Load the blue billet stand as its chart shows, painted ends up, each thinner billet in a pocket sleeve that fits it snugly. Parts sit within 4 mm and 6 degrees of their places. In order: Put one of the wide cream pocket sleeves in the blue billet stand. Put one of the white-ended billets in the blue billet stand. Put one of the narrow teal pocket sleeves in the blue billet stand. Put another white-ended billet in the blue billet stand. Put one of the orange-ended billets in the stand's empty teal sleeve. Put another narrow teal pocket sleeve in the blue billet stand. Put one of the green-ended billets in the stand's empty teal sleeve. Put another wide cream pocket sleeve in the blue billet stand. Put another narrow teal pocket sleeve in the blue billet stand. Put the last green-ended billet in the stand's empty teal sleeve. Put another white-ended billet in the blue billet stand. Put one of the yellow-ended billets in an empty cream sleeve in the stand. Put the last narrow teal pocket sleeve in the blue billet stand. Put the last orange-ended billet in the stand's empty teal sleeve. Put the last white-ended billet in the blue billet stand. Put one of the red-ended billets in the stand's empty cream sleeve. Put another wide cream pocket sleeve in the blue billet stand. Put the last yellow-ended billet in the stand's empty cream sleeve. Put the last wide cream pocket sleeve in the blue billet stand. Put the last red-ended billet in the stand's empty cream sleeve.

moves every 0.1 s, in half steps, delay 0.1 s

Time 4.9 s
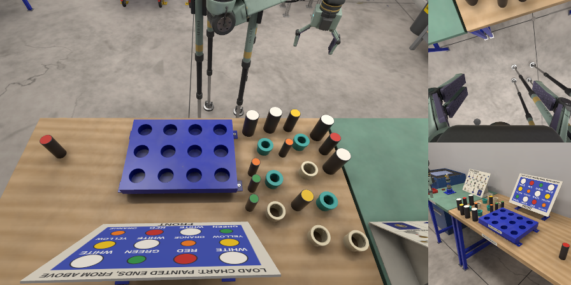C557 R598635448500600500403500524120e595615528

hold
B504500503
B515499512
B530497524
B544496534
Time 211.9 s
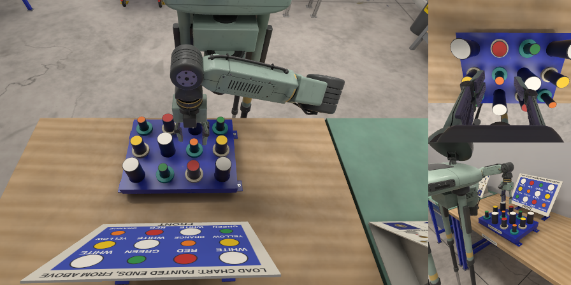C557 R488639351500600498400500497058e573607361

R498466558
R498482533
R500494511
hold
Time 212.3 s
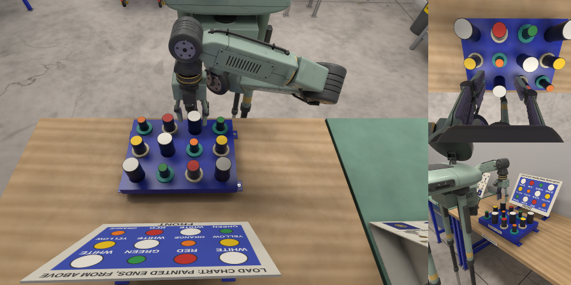C557 R488634359500600498400500497058e573603363

hold
hold
hold
hold
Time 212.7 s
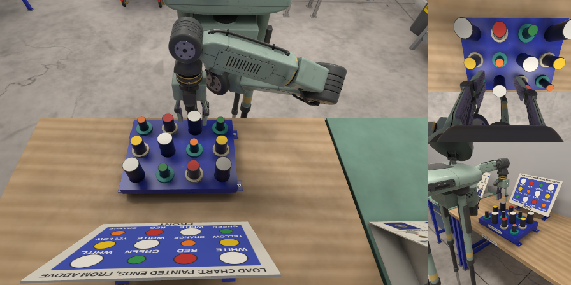C557 R488634359500600499400500497058e573603363

hold
hold
hold
hold
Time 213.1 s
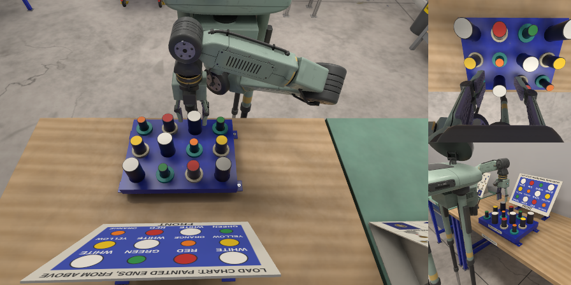C557 R488634359500600499400500497058e573603363

hold
hold
hold
hold
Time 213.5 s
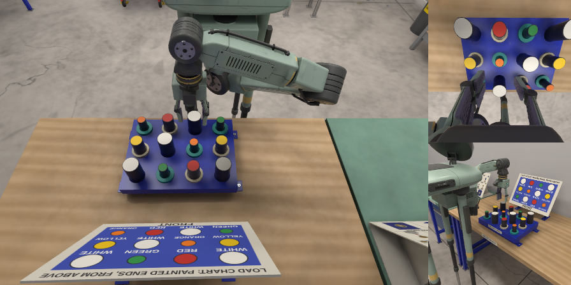C557 R488634359500600499400500497058e573603363

done
